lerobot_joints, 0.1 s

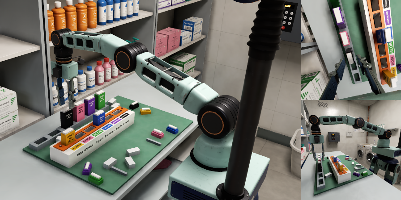R joints 6 70 -1 28 0 83 84, 724 -73 152, -1 -1 -100, -100 0 1, 43. Torso joints 435. Base. Camera -256 915 847, 45 -78 -44, -85 -53 6
{"j1.pos": 5.6, "j2.pos": 69.7, "j3.pos": -0.7, "j4.pos": 27.7, "j5.pos": 0.0, "j6.pos": 83.2, "j7.pos": 83.9, "grip.pos": 31, "t1.pos": 435.5, "forward.pos": 0.0, "left.pos": 0.0, "turn_left.pos": 0.0}

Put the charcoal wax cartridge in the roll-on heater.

{"j1.pos": 5.6, "j2.pos": 70.2, "j3.pos": -0.6, "j4.pos": 26.5, "j5.pos": 0.1, "j6.pos": 83.4, "j7.pos": 84.0, "grip.pos": 31, "t1.pos": 435.5, "forward.pos": -0.1, "left.pos": -0.1, "turn_left.pos": 0.0}
